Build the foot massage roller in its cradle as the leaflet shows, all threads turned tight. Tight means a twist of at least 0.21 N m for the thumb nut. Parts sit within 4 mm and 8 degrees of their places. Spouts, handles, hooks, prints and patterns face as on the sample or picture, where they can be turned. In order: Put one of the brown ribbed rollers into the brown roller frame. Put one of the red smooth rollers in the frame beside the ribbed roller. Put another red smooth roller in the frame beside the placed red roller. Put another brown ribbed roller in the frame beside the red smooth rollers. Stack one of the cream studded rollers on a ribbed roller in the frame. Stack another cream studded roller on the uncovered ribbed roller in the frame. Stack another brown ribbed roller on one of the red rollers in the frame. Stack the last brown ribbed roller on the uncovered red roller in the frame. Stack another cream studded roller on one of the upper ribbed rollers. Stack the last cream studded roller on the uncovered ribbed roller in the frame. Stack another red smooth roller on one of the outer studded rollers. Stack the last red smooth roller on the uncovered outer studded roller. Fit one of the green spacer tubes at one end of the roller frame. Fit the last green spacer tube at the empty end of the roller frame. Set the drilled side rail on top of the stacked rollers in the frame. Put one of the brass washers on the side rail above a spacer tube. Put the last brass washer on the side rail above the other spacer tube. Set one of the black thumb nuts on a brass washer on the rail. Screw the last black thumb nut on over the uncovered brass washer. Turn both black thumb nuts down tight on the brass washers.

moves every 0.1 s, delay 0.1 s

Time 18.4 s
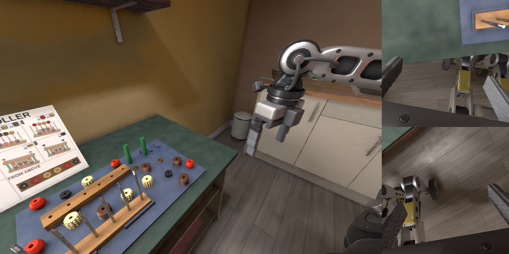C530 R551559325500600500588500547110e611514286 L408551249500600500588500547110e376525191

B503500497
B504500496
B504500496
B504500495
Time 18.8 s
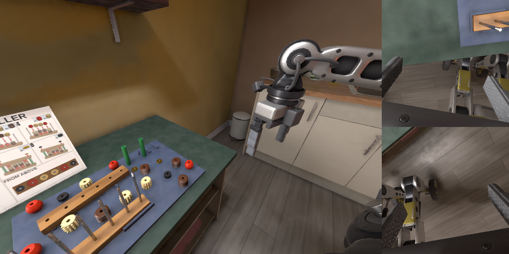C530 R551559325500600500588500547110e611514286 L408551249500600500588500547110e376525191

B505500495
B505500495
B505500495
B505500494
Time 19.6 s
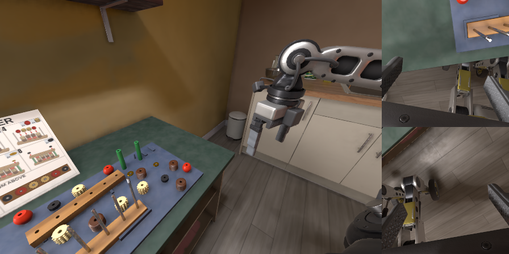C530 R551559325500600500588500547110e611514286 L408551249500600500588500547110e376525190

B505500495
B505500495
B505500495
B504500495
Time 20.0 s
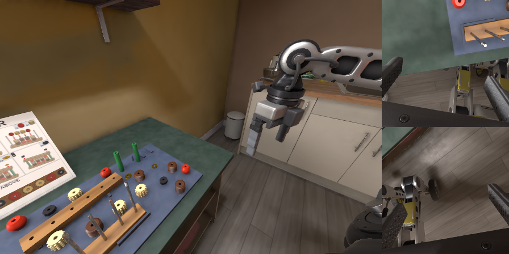C530 R551559325500600500588500547110e611514286 L408551249500600500588500547110e376525191

B504500495
B503500496
B503500497
B503500497
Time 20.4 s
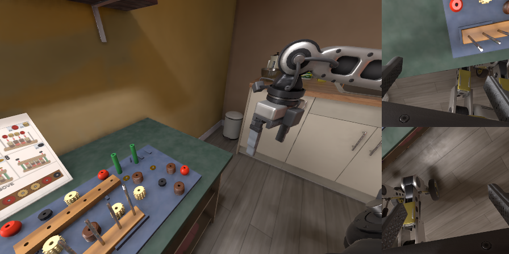C530 R551559325500600500588500547110e611514286 L408551249500600500588500547110e376525191

B503500497
hold
B501500499
hold
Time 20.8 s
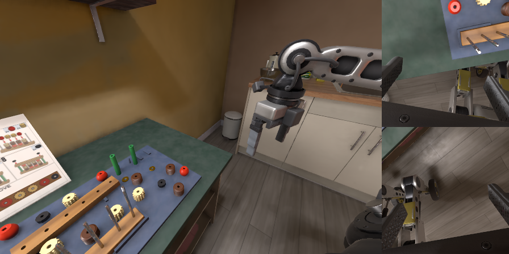C530 R551559325500600500588500547110e611514286 L408551249500600500588500547110e376525191

hold
hold
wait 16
B500500503
B500500512
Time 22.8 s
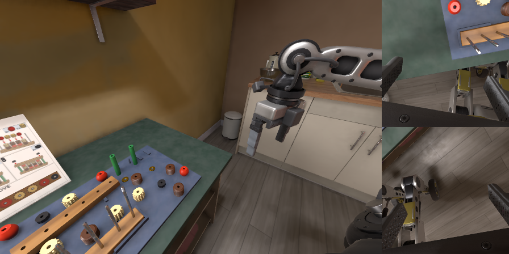C530 R551559325500600500588500547110e611514286 L408551249500600500588500547110e376525191

B500500525
R499500500 B500500538
L499500499 B500500549
B500500558
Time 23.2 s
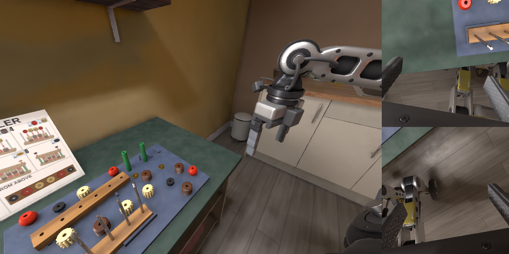C530 R551559325500600500588500547110e611514287 L407551249500600500588500547110e376525191

L500500499 B500500565
R499500500 B500500571
B500500575
B500500577
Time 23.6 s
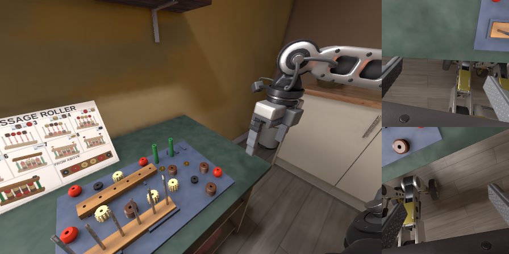C530 R551559325500600500588500547110e613514284 L407551249500600500588500547110e375525194

B500500576
B500500573
B500500569
B500500562
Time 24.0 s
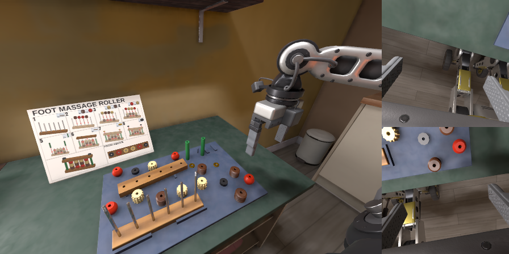C530 R551559325500600500588500547110e613514284 L407551249500600500588500547110e375525194

B500500554
B500500544
R501500500 B500500532
L500500501 B500500520
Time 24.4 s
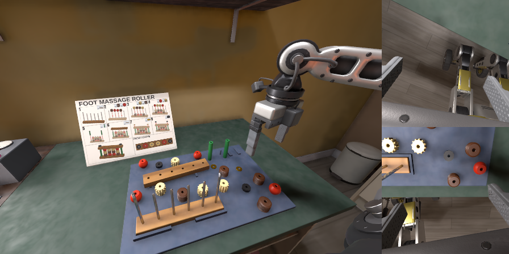C530 R551559325500600500588500547110e612514285 L407551249500600500588500547110e375525192

hold
R501500500
hold
hold
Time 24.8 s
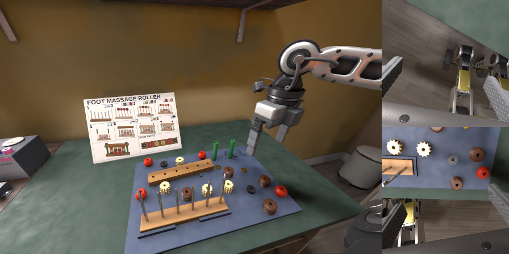C530 R551559325500600500588500547110e611514286 L407551249500600500588500547110e376525191

hold
hold
Re501516507
Re501532514
Re499538517
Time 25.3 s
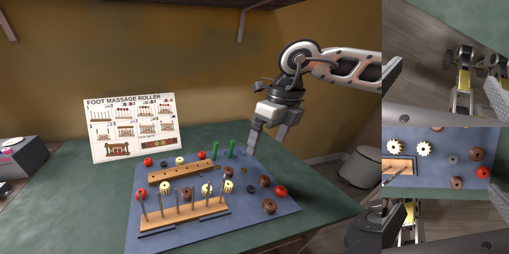C530 R551559325500600500588500547110e612516288 L407551249500600500588500547110e376525191

Re496534516
Re496524511
hold
Re499506503
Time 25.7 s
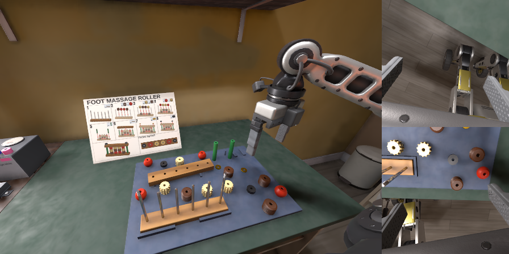C530 R551559325500600500588500547110e611530294 L407551249500600500588500547110e376525191

hold
hold
hold
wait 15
R493503501499501499460e490521517
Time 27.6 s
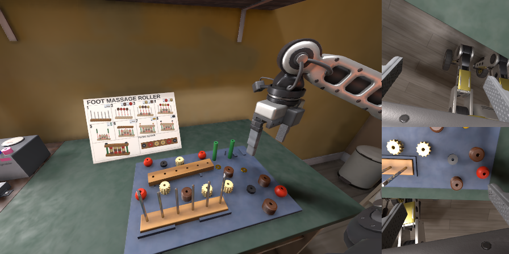C530 R551559325500600500588500547110e610532294 L407551249500600500588500547110e376525191

R484508501497502498460e483522526
R469514503494503497460e474511535
R457519503492505495480e475462528 Le500501499
R448523504490506494500e467454533
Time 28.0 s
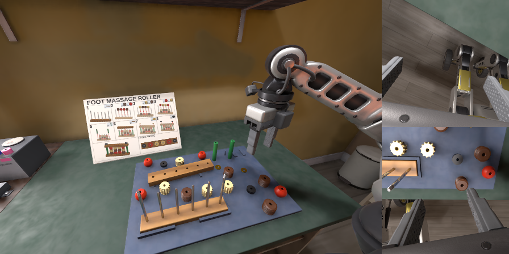C530 R546562325501600496589500545056e605538302 L407552249500600500588500547110e376525191

R438529505487509493500e454453540
R430535508485512491500
R427538509485514489500
R434540508488513490500
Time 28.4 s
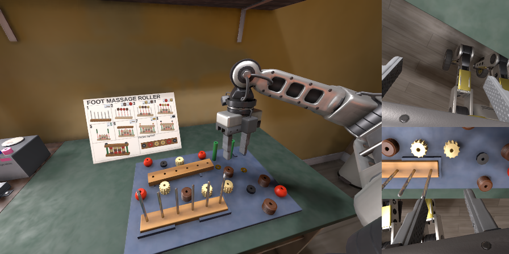C530 R528569326503598483591504541050e593530314 L407551249500600500588500547110e376525191

R451539505491507495500
R466542501492505499500
R470547501493504499500e467519511
R474549501495503499500e470521509
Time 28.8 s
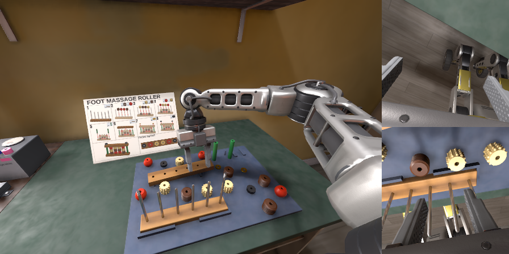C530 R505586329510594466596500528050e568529327 L407551249500600500588500547110e376525191

R478546501496503499500e473527505
R486536501497502500500e483524502
R493523501e490513501
R497511500
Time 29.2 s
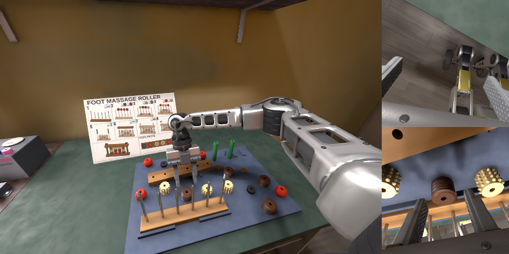C530 R495606330510591459597500524050e556540329 L407552249500600500588500547110e376525191

R499503500500500500500
hold
hold
R501502496
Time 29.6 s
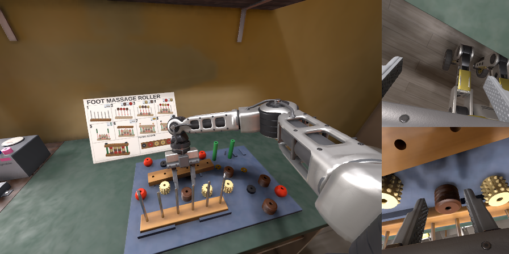C530 R495607330510591459597500524050e555540330 L407551249500600500588500547110e376525191

R502505492
R504511489
R504515489
R503514492
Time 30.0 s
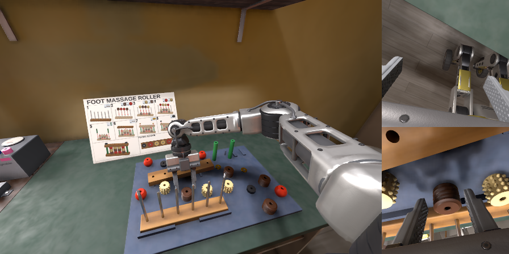C530 R496610327510591459597500524050e557541329 L407551249500600500588500547110e376525191

R501509497
R500505500
hold
hold
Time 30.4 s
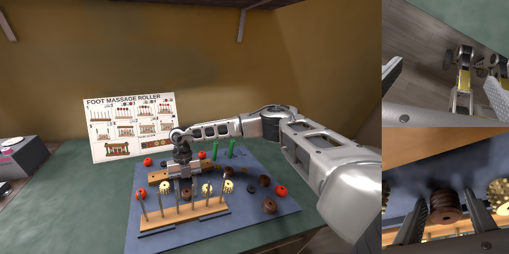C530 R496614325510591459597500524050e557543329 L407551249500600500588500547110e376525191

hold
R499497500
R499496501499501500500
R499497501
hold
